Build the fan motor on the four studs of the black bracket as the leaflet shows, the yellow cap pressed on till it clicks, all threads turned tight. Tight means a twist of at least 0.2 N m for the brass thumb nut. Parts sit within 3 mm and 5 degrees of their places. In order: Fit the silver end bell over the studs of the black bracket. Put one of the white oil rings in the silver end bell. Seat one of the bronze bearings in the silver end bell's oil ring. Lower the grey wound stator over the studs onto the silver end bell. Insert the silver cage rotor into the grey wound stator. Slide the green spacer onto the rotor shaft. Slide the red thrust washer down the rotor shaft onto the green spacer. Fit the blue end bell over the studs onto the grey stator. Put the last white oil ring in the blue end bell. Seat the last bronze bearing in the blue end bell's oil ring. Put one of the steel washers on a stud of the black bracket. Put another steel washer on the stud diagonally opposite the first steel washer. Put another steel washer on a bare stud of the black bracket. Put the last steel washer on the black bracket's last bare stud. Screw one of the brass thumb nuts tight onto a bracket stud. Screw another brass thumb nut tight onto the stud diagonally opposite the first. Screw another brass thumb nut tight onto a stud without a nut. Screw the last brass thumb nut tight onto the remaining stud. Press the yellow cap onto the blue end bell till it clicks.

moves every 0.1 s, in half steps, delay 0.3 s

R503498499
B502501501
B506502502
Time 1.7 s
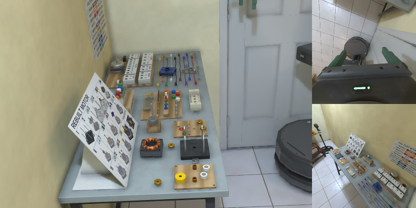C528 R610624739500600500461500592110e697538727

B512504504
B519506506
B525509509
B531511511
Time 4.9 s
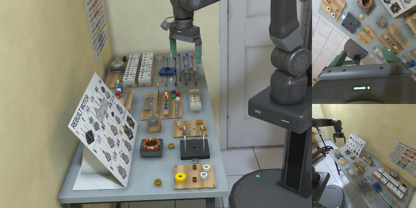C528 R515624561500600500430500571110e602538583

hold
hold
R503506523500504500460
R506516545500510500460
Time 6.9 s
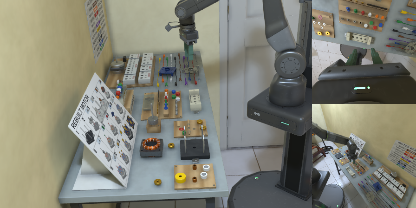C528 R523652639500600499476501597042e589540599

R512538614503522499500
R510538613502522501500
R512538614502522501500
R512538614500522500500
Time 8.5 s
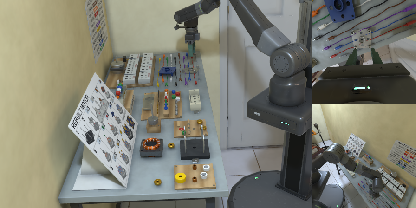C528 R532682728500600499535500594042e568577656

hold
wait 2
R500496493
hold
hold
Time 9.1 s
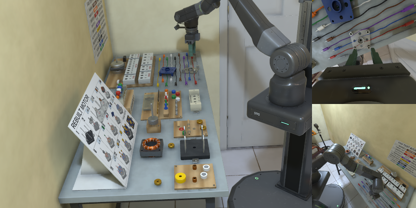C528 R532683729500600500536500593042e568578657

hold
R496520495
R491542492500498500500
R488556493
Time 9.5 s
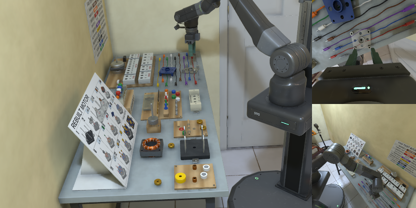C528 R532682729500600500536500593042e568578656

R488558493
R488556493
R491552492500498500500
R494546494
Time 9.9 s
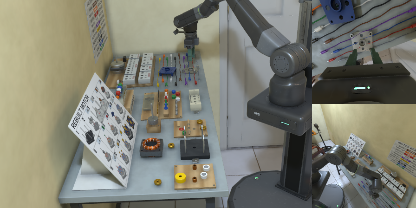C528 R530690728500600500535500594042e566582658

R498534496
R501518498
R501504498
hold
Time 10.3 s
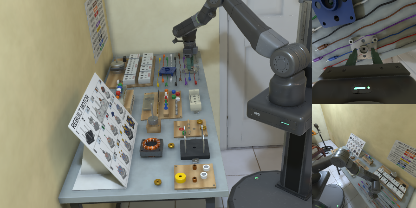C528 R528702727500600500534500594042e562588660

R499498497500500500479
hold
hold
hold
hold
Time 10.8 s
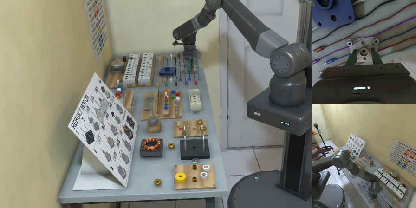C528 R528705727500600499534501594042e562590661

hold
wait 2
R501476498
R500452496
R501440487
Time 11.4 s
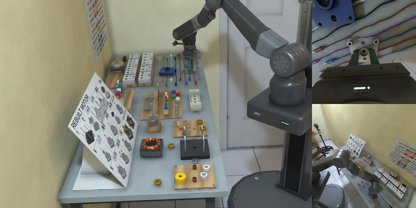C528 R528705727500600499534501594030e562590661

R500440472
R497444445500498500500
R496452419500496500500
R494464399500494500500
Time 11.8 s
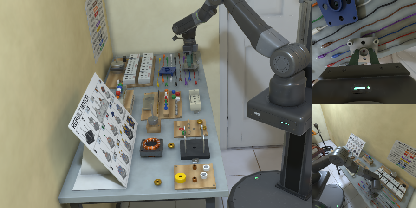C528 R528695725500600500534500594030e563585658

R493476385500494500500
R493484378500494500500
R495488374500494500500
R495490374498494499500
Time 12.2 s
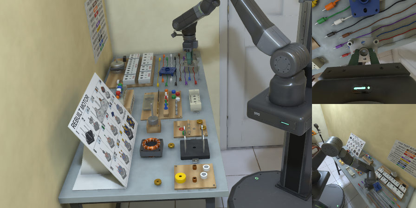C528 R527686707500600500531500595030e566571647

R495490374498494499500
R493490373500494500500
R493488373500494500500
R495488374498494499500
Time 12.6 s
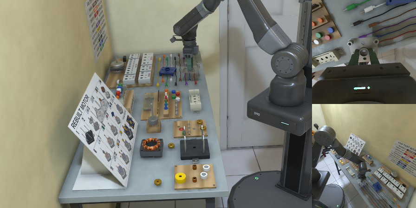C528 R525684679500600500527500596030e567560630

R495490374497494501500
R494490376499494502500
R495488374500494500500
R493488373498494499500
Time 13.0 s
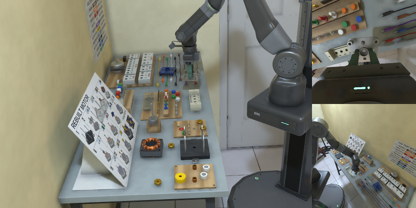C528 R524682651500600500522500598030e569552614

R492490375498492499500
R494490376
R493488373499494502500
R493490373499492502500
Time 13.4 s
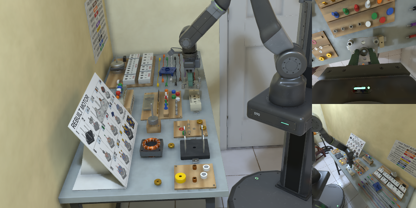C528 R523680623500600500517499598030e572547599

R492490375497494501500
R492490375498494499500
R493488373498494499500
R493488373497494501500
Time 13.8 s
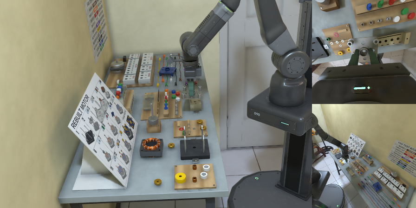C528 R521678595500600501512499599030e576545585

R493490373499494502500
R493490373500494500500
R492488375498494499500
R491490386497494501500
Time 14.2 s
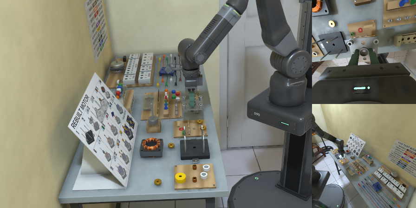C528 R520675567500600500508500600030e578545574

R493492401497494501500
R496492428
R497494454500498500500
R497496477
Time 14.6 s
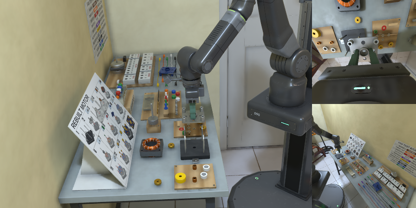C528 R518674541500600500503500600030e579547562

R499498490
hold
R501498498
hold
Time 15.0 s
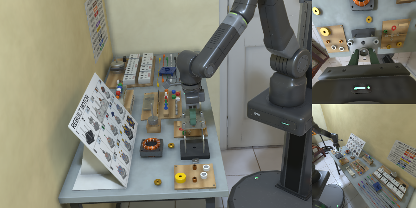C528 R518673532500600500502500600030e579549557

hold
hold
hold
hold
R502498504
